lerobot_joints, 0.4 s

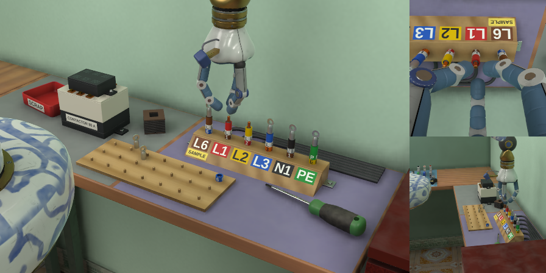R joints 5 46 3 91 -3 43 -68, 573 -24 822, 0 0 -100, 38 93 0, 14, tips 0 -15 146, 13 8 146, -13 8 146. Torso joints 519. Base. Camera -151 -544 1243, 69 54 -48, 62 -78 1
{"j1.pos": 4.7, "j2.pos": 46.0, "j3.pos": 2.8, "j4.pos": 91.3, "j5.pos": -3.0, "j6.pos": 42.7, "j7.pos": -68.4, "grip.pos": 10, "thumb_x.pos": 0.0, "thumb_y.pos": -14.7, "thumb_z.pos": 146.2, "index_x.pos": 12.9, "index_y.pos": 7.9, "index_z.pos": 145.9, "middle_x.pos": -12.9, "middle_y.pos": 7.5, "middle_z.pos": 145.9, "t1.pos": 518.8, "forward.pos": 0.0, "left.pos": 0.0, "turn_left.pos": 0.0}

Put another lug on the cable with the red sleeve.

{"j1.pos": 5.7, "j2.pos": 41.7, "j3.pos": 7.3, "j4.pos": 97.8, "j5.pos": -7.5, "j6.pos": 41.1, "j7.pos": -80.1, "grip.pos": 13, "thumb_x.pos": 0.0, "thumb_y.pos": -16.1, "thumb_z.pos": 146.2, "index_x.pos": 14.4, "index_y.pos": 8.2, "index_z.pos": 147.0, "middle_x.pos": -14.4, "middle_y.pos": 8.9, "middle_z.pos": 146.9, "t1.pos": 518.9, "forward.pos": 0.0, "left.pos": 0.0, "turn_left.pos": 0.0}
